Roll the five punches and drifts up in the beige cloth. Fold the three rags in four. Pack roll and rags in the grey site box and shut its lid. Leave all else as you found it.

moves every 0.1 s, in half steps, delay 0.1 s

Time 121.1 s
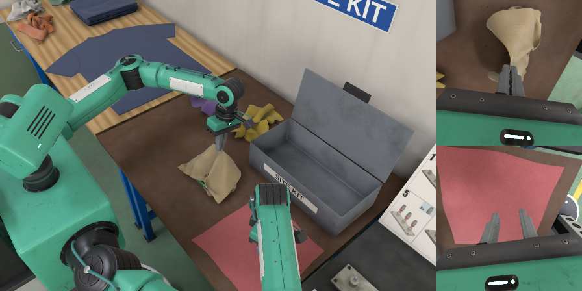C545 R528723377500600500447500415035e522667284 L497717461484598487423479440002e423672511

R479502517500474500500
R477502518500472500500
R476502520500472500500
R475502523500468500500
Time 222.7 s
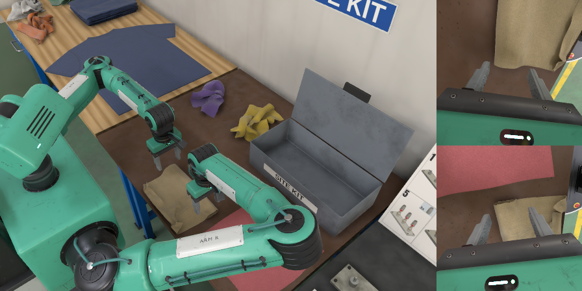C545 R488735418501600500421500439066e534655343 L452736463500600500421500438067e388685530

R492524497503500497500 L494524491505500496500e504508499
R493526498505500496491 L497524493505500496491e506512498
R496524500505498496500 L495526493503500497500
R495522498503498497496 L495522493503500497496
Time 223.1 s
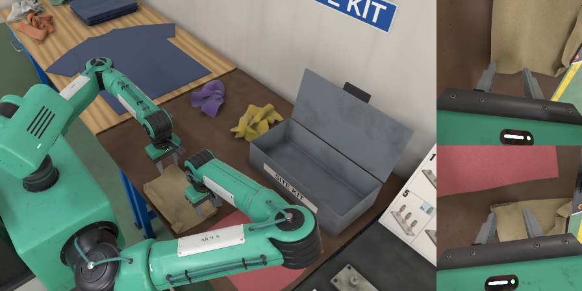C545 R487742418504600503421505439046e535658344 L452743461503600503421505439046e389687530

R495516498503500497500 L496516495503500497500
R495510498 L499510496501500497500
R497504499 L499504498
hold
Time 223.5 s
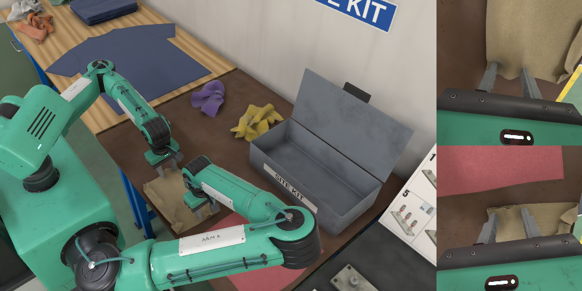C545 R486745418506600504422507438042e535659345 L451746461505600505421507439042e389689530

hold
hold
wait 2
R499502498 L499502498
R499504498 L499504498
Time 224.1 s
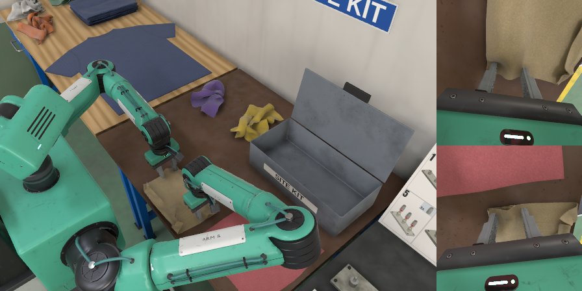C545 R486745418505600504422507438042e535660345 L451746461505600505421507439042e389689530

R497504499 L497506499
R498504501 L497504499
R498506501 L497504499
R499506498 L499506498
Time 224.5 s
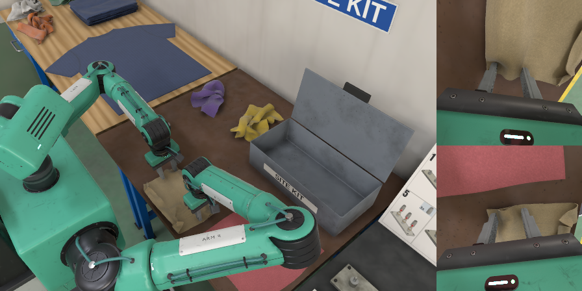C545 R486746418506600505422507438042e535660346 L451747461505600505421507439042e389689530

hold
hold
hold
R499504498499500498494 L497504499500500500495
hold
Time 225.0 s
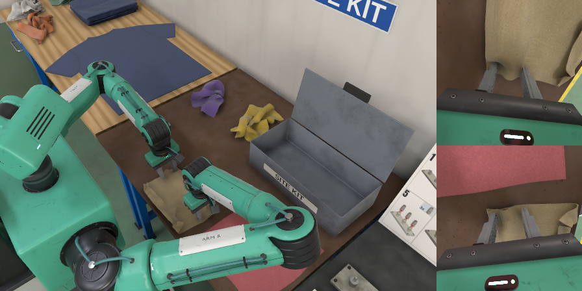C545 R486746418506600505422507438041e535660346 L451748461505600504421507439042e389690530

hold
L500504500
R499504498500500500497 L500504500500500500497
hold
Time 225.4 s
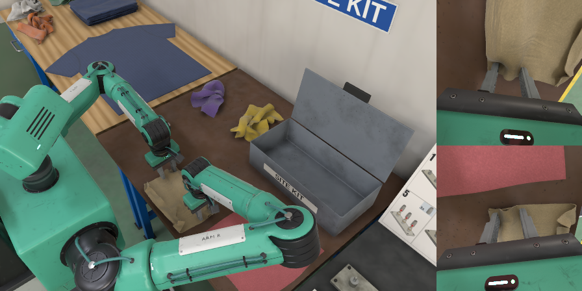C545 R486746418506600504422508438034e535660346 L451748461505600504421507439035e389690530

hold
hold
R500504500500500500496 L498506501502500499495
hold
R499504498 L498504501
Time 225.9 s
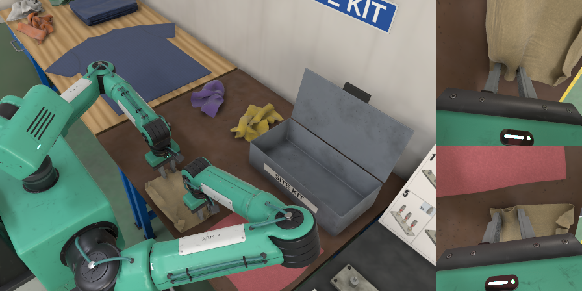C545 R486746419506600504422508438030e535660346 L451748461506600505421507439030e389690530

hold
R499506498500500500497 L499504498500500500497
R499504498500500500497
L498506501
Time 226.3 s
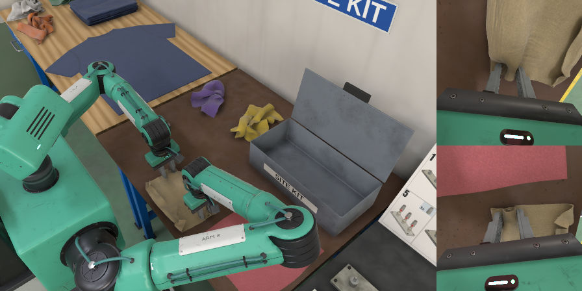C545 R486746419506600505422508438027e535660346 L451748461506600505421508439027e389690530

hold
R499506498500500500495 L497504499500500500496
hold
R499504496
hold
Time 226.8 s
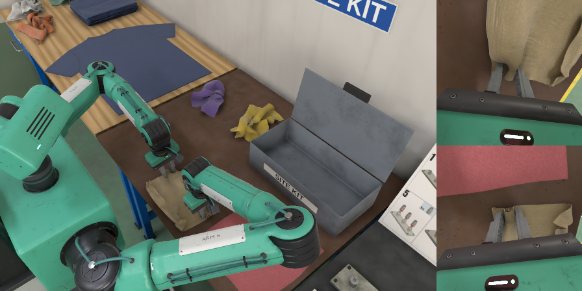C545 R486746419507600505422508438022e535660346 L451748461506600505421508439024e389690530

R499504498499500503497 L498506501499500503495
hold
L497504499
R499506496
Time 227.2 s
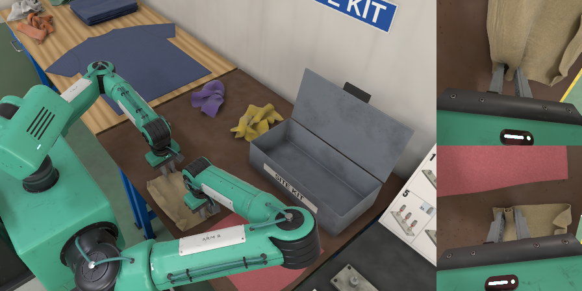C545 R486746419506600505422508438020e535661346 L451748461505600505421507439019e389690530

R499506496500502500495 L497506499500500500497
L497504499500500500497
R499504496498500501500 L497504499
hold
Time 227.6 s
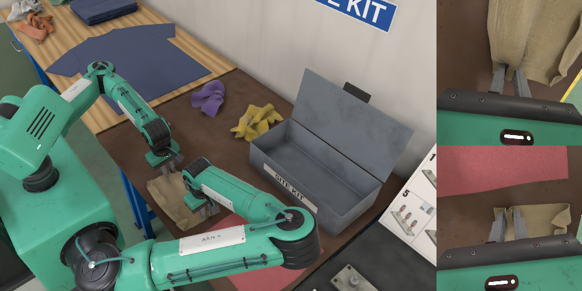C545 R486746419506600505421508439015e535661346 L452748461506600505421508439017e389690530

R497506497498500501497 L497506499501500502494
hold
R499506496
L497504499
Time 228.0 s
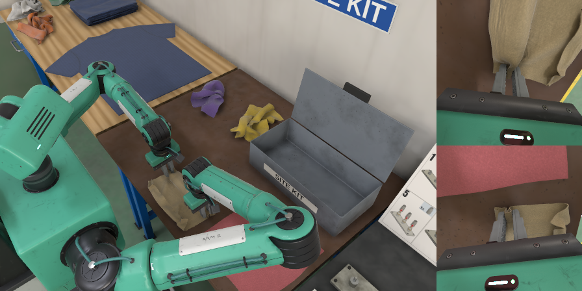C545 R486746419506600505421508439013e535661346 L452748461506600505421508439012e389690530

R499504498500500500494 L497504499498500501494
R499504498500500500494 L498506501498500501494
R499506498
hold
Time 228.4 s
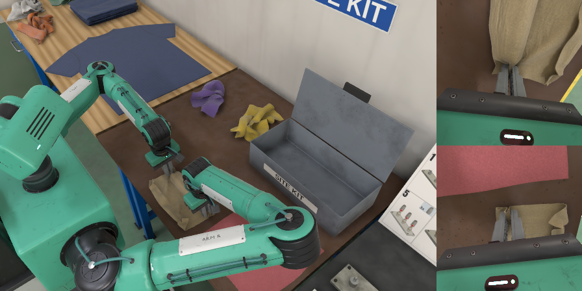C545 R486746419507600505422509439008e535661346 L452747461506600504421507439005e389690530

hold
R499506498498500501500 L498504501501498502490
hold
R499504498 L500506500
hold
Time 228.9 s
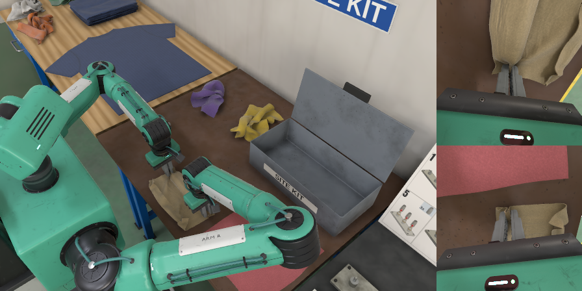C545 R486746419506600505422508439008e535661346 L452747461505600505422507438004e389690530

hold
R499506498
hold
L498504501
hold
R499504498 L498506501
hold
hold
R499506498
hold
hold
R499504498 L498504501
hold
R499506498
L498506501
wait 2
R499504498
L498504501
R499506498
hold
L498506501
hold
R499504498
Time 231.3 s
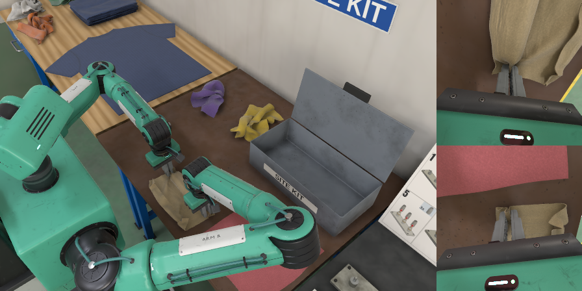C545 R486746419506600505422508439008e535661346 L452747461505600505422507438004e389690530

hold
R499506498 L498504501
hold
hold
L498506501
R499504498
hold
R499506498
L498504501
hold
hold
R499504498 L498506501
hold
hold
R499506498 L498504501
hold
hold
L498506501
R499504498
hold
hold
R499506498 L498504501
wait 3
R499502498499500503500 L498502501
R499500498 L501498502499500503500
R502494499497500503500 L501492502497500503500
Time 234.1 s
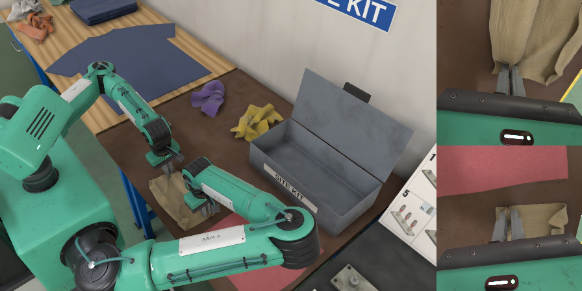C545 R486746419506600505422507438008e535661346 L452747461505600505422507438004e389690530

R502486499495500504500 L503486501495500504500
R501482502496500506500 L503482501495500504500
R501480502496500506500 L503478501498500505500
R501480502497500503500 L503478501498500505500
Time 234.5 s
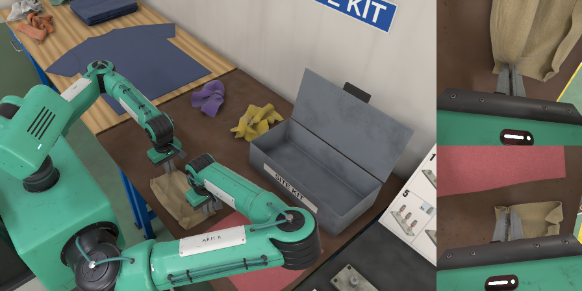C545 R487744419502600502421503438006e535660345 L452745461502600501421503438004e389689530

R501480502497500503500 L503478501
R501480502 L503482501
R503480501 L503482501
R503480501 L503480501
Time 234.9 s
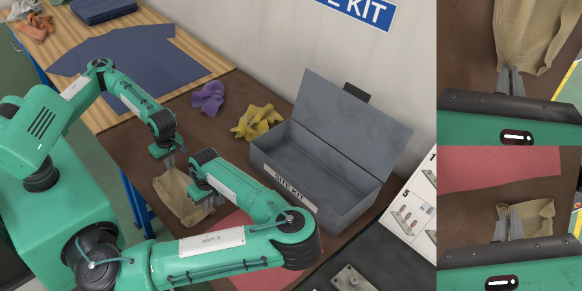C545 R487740420499600500421499438005e535659344 L453741462500600500421500438004e390687530

R501480504 L503478503
R501480504e498486501 L505478502
R503478503 L505478502
R503478501 L503478503
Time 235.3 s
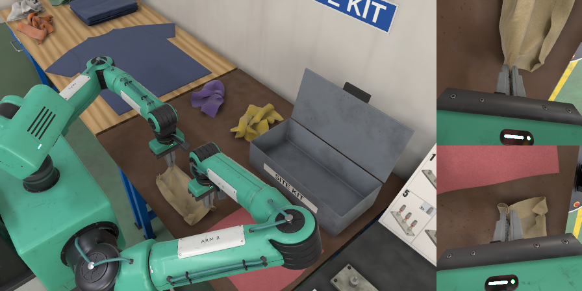C545 R488736421499600500421499438005e535656344 L455736463500600500421500439004e390684529

R501480502 L501480502
R501482504 L501482502
R503486501 L503486501
R502488499 L503488501
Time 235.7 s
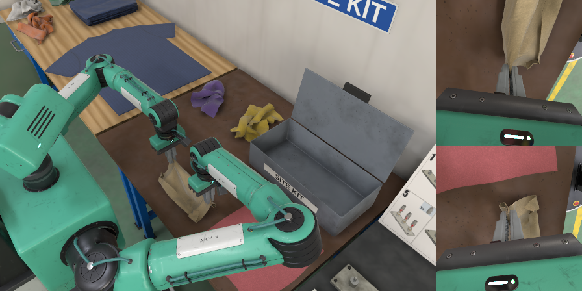C545 R489732422499600500421499438005e534654343 L456733463500600500421500439004e391682529

R500490500 L500490500
hold
hold
hold
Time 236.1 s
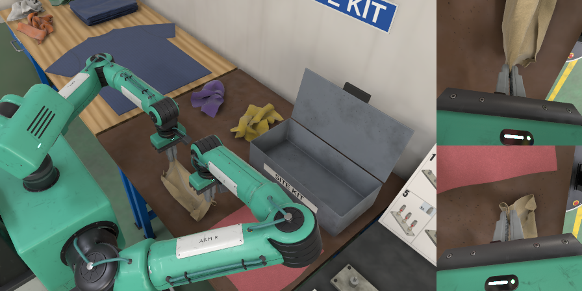C545 R489730422499600500421499438005e534654343 L456731463500600500421500439004e391681529

hold
hold
hold
hold
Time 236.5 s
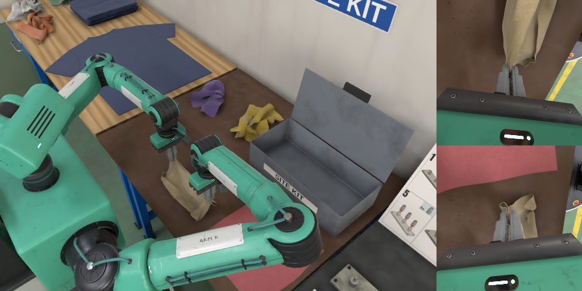C545 R489730422499600500421499438005e534654343 L456731463500600500421500439004e391681529

hold
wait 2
R500494500 L500494500
R503488501 L503488503
R508482503 L507482506
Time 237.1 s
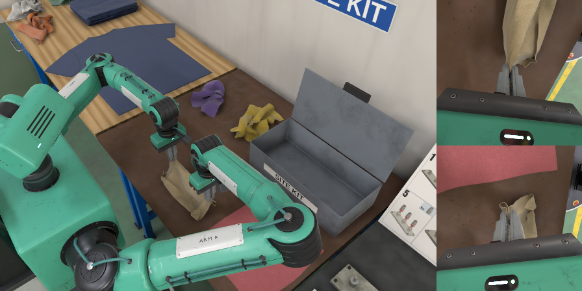C545 R490729422499600500421499438005e534653343 L457730464500600500421500438004e391681529

R511476506 L509476507
R514472509 L512472508
R515470511 L515472511500500500500
R515472511 L517472510
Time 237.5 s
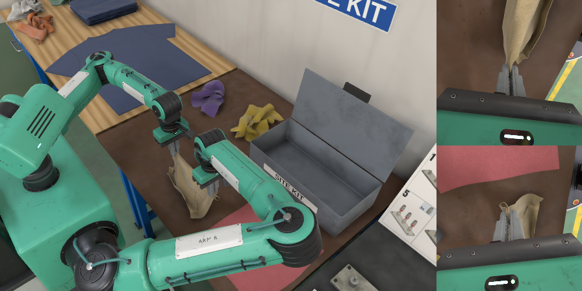C545 R492725424499600500421499438005e533652342 L459726466500600500421500439004e392679529

R515474511 L517472510
R515476511 L515476511
R518478512 L516480513
R518482514e496492506 L516482513e506488498
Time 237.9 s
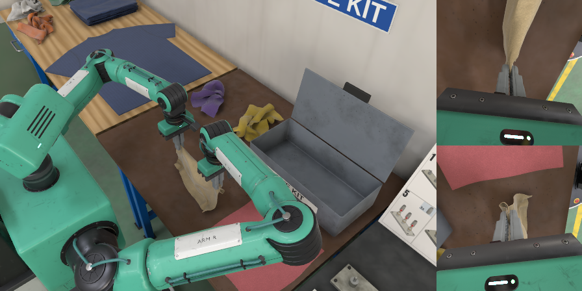C545 R496720427499600500421499438005e533651342 L464721468500600500421500439004e393677528

R518484514 L518482514e506490498
R521484515 L522484517e509494496
R524486516 L524486518e509492496
R524486518 L523486519e507494497
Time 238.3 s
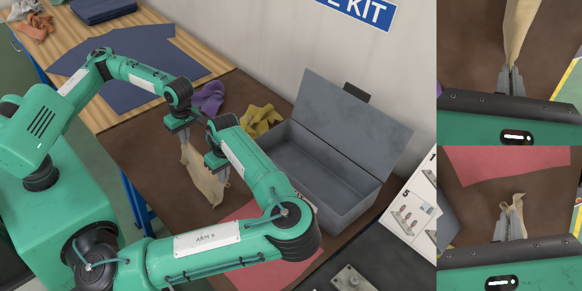C545 R501717431499600500421499438005e532649343 L469718472500600500421500439004e395675528

R524486518 L523484519
R522486517 L522484517
R521488515 L521486515
R518490512 L517488515
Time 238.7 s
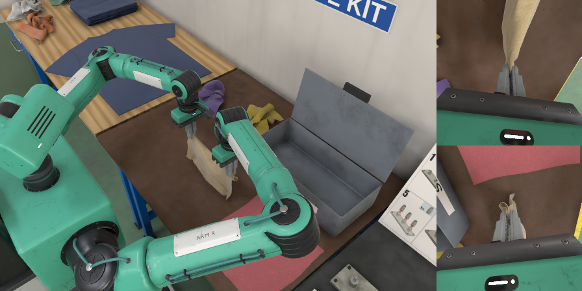C545 R507714435499600500421499438005e532649345 L474716476500600500421500439004e397673527

R514490509 L513490512
R509492507 L509492507
R506494504 L506494504
hold
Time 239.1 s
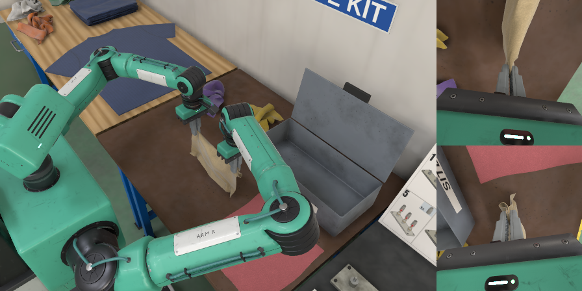C545 R510713437499600500421499438005e532649347 L477714479500600500421500439004e398673526

hold
hold
R499496498
hold
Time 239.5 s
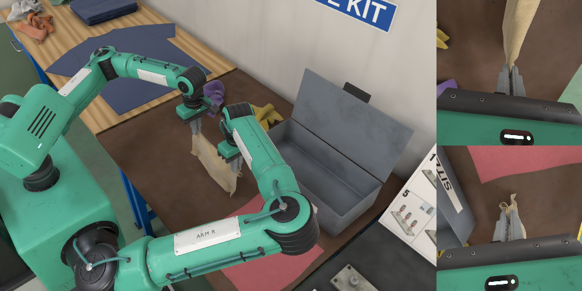C545 R510713437499600500421499438005e532649347 L478714479500600500421500439004e398673526

hold
hold
hold
hold
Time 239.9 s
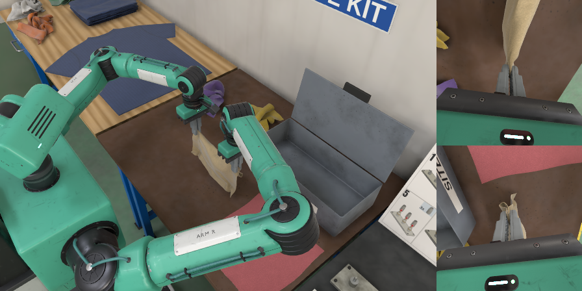C545 R510713437499600500421499438005e532649347 L478714479500600500421500439004e398673526

hold
hold
hold
hold
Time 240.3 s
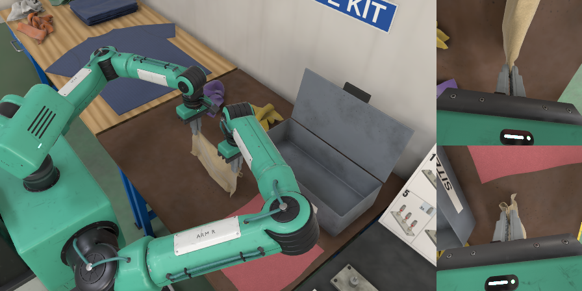C545 R510713437499600500421499438005e532649347 L478714479500600500421500439004e398673526

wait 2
R501500502 L501498502
R507502506 L504502505
R510506509 L509506507
R512508508 L509508507
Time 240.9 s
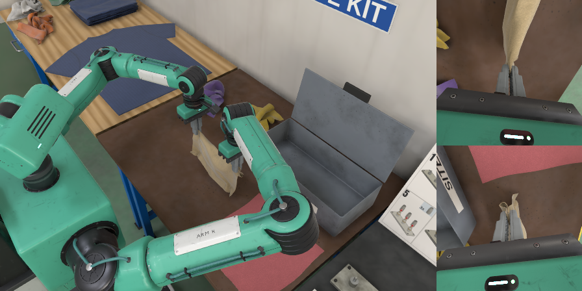C545 R511714438499600500421499438005e532650348 L478715479500600500421500439004e399673526

R509510505 L507510506
R501512502 L501510502
R494514496 L495512498
R491514493 L491516495
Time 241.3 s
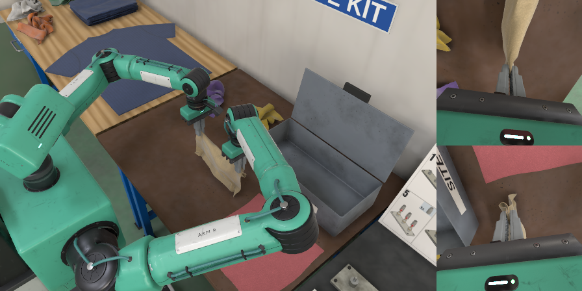C545 R513717440499600500421499438005e533652349 L480718481500600500421500439004e399675526

R490514491 L488518492
R489516489 L487516490
R487516488 L487514490
R487514488 L486514491
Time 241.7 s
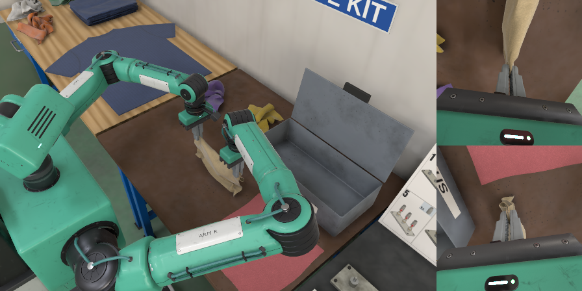C545 R511721438500600500421499438005e533653348 L478722479500600500421500439004e398677526

R487512488e500500500 L485514489
R484512487 L485512489
R484512487 L482510488
R484512487 L482510488
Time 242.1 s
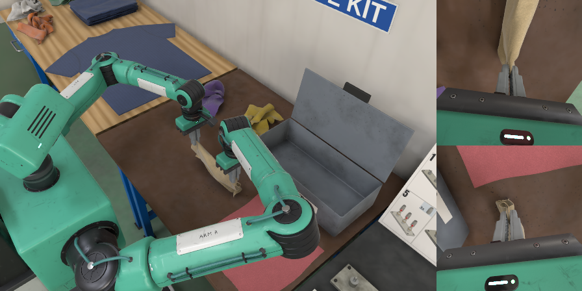C545 R508725436500600500421500438005e534654347 L475726477500600500421500439004e397680527

R484510487 L484512487
R484510487 L484512487e496502501
R484512487 L484510487
R485510489 L485510489
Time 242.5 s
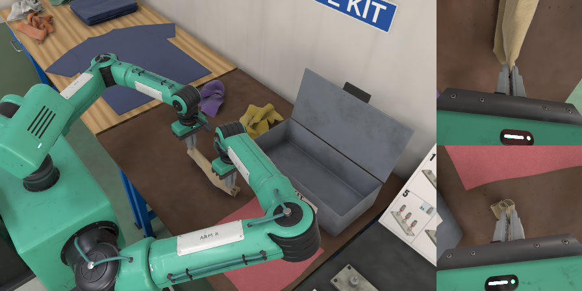C545 R505728433500600500421500438005e534655346 L472729474500600500421500439004e395680528

R487510490 L487510490
R490510491 L488510492
R490512491 L491512493
R491514493 L491514495
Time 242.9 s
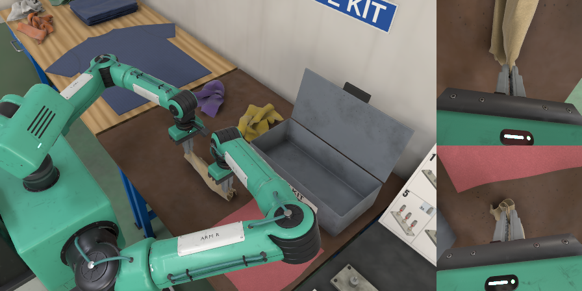C545 R503731431499600500421499438005e534656346 L470732472500600500421500439004e395682528

R493514494 L491514495
R493514494 L492514497
R496510495 L494512496
R497506497 L497506497
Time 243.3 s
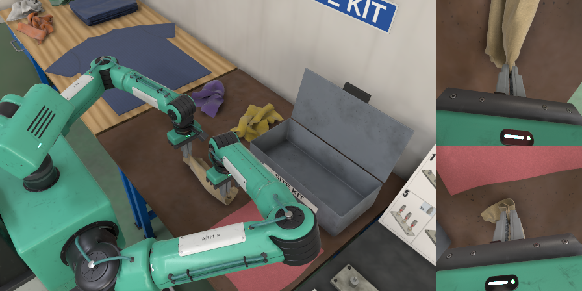C545 R501735430499600500421499438005e535658346 L468736471500600500421500439004e394684528

hold
L497498499
hold
hold
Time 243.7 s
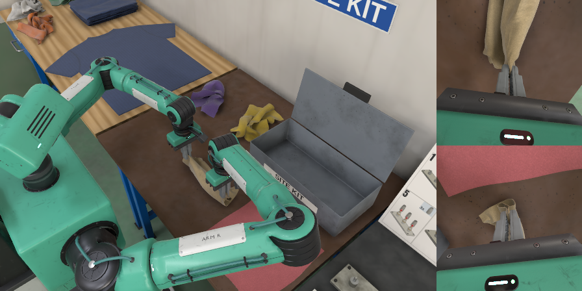C545 R501736430499600500421499438005e535659346 L468737471500600500421500439004e394684528

hold
hold
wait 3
R500498500498500501500 L500498500499500503500
R503500501497500503500 L503498501495500504500
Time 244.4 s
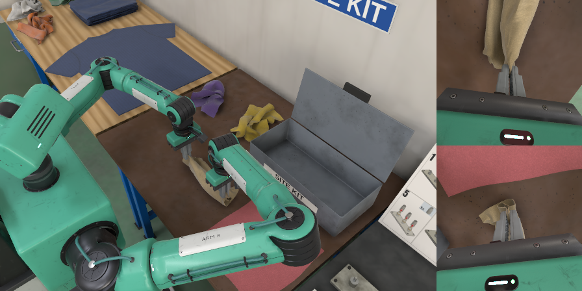C545 R501736430499600499421499438005e535659346 L468737471499600500421499439004e394685528

R503500503494500507500 L503500503494500507500
R506500504493500509500 L505500507493500509500
R507502506490500513500 L507500508490500513500
R509502507489502515500 L509500507489500515500
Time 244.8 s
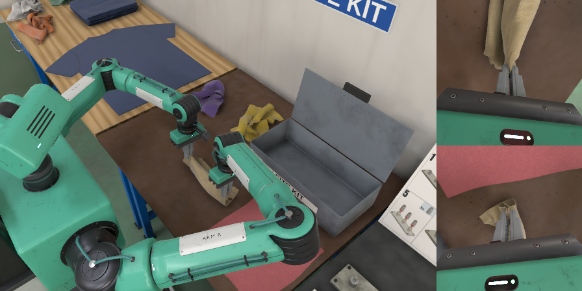C545 R502736431493600495422491438005e535660348 L469737472494600495421492439004e395685528

R510500509489502515500 L509502507487500516500
R509502507489500515500 L509502507487500516500
R507502508488500513500e498512527 L509502507489500515500
R507502506488500513500e497510529 L509502507489500515500
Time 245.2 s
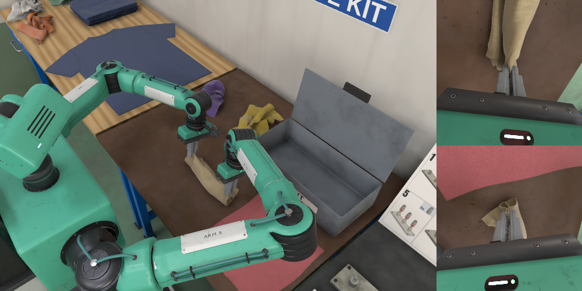C545 R505737433481597486423477440005e535663351 L472738474481597485423476440004e399687526

R507504506488500513500 L507502506488500513500
R509504505490500513500 L507504506490500513500
R506504504491500514500 L507506506491500514500
R506506504489500515500 L504506505489500515500
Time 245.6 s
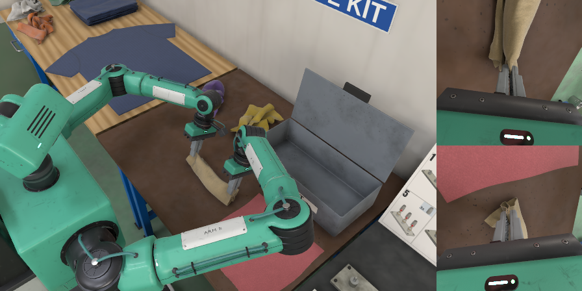C545 R507738434471593478426463443005e535666356 L474739476471593477427463443004e403689524

R507508506486500514500 L506508504487500516500e521508487
R507508506486500514500 L507508506487500516500e527494487
R506510504489500515500 L504508505489500515500e525492488
R505508502491500514500 L505506502490500513500e521500487
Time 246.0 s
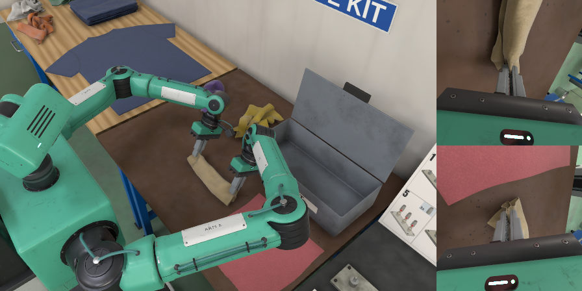C545 R508741436460586469432449447005e534670361 L475742477460586469432449447004e407690522

R503504503490500513500 L506506504492500512500e525498486
R503506503491500510500 L501508504491500510500e523494489
R503506503494500507500 L501504502494500507500e516494492
R501500502497500503500 L501500502497500503500
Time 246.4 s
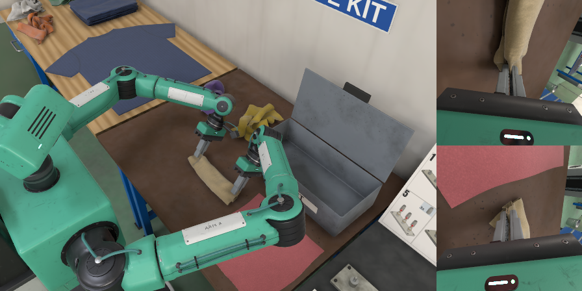C545 R510742437452580463437440451005e534675366 L477743478452580463437440451004e412689519

L498500501499500503500e507498495
R499500498 Le505498496
hold
hold
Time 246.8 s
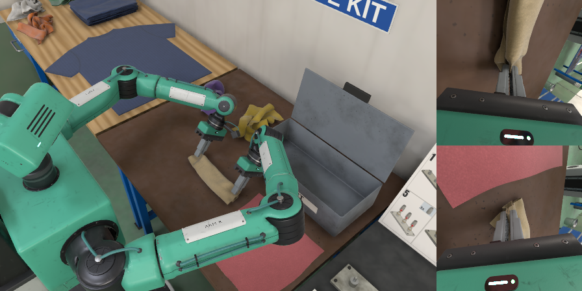C545 R510742437451579462438439452005e533675367 L477743478451579462438438452004e413688519

hold
L499498498
hold
hold
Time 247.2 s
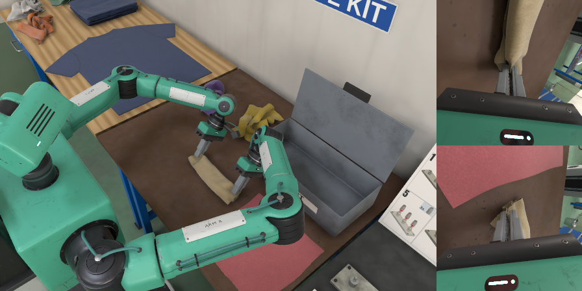C545 R510743437452579462438439452005e533675367 L477744478451579462438438452004e413688519

hold
R497498499500500500497 L498498501500500500508
hold
R499496498
L499498498
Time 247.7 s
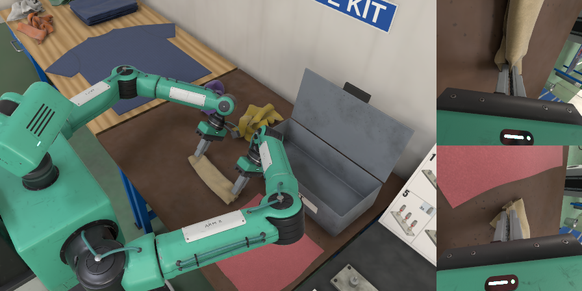C545 R510743437452579462438439452004e533675367 L477743478451579462438438452005e413688519

R499498498500500500505 L499498498500500500510
R497498499 L497496499500500500505
R497496499500500500508 L497494497
R497494499 L497494497502500499506
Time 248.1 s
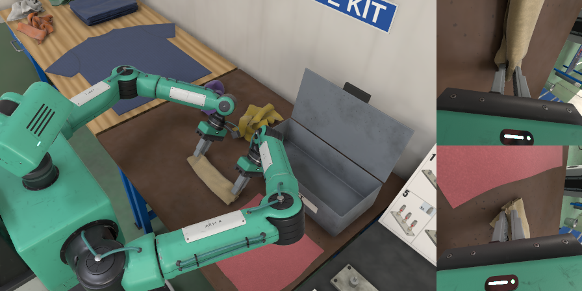C545 R510742437451579462438439452008e533675367 L477743478451578462438438452010e413688519

R497494499500498500506 L497496499502498499512
R499494498 L497496499
R499494498 L497496499500500500500
L499496498
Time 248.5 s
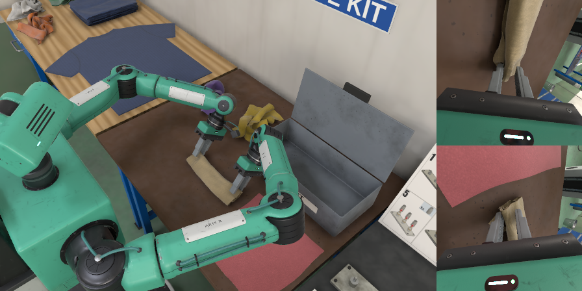C545 R510741437452579462438438451022e533675367 L477743478452579462438439451022e412687519

hold
hold
R498498501500500500503 L498498501500500500503
hold
